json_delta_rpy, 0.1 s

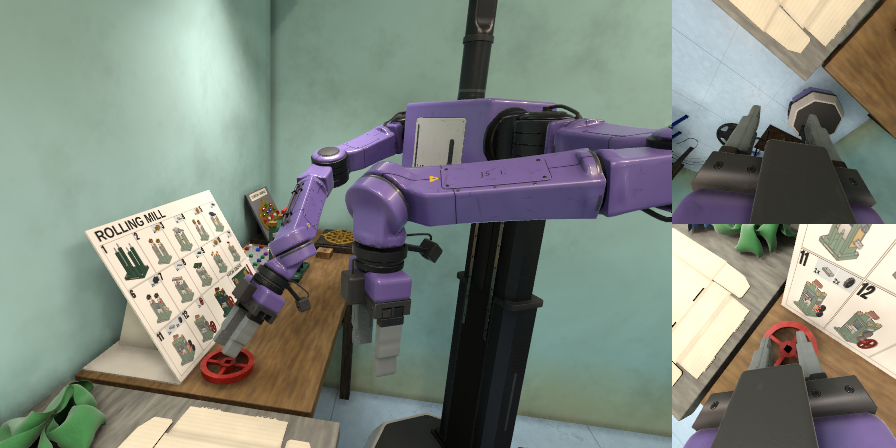R 618 143 55, 61 18 -77, 29 -96 0, 35. L 438 371 155, 0 1 -100, 0 -100 -1, 65. Base. Camera 648 792 452, -32 -91 -25, -95 32 4

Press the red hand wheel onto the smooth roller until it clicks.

{"right": {"position": {"x": 0.0, "y": -0.7, "z": -7.2}}}
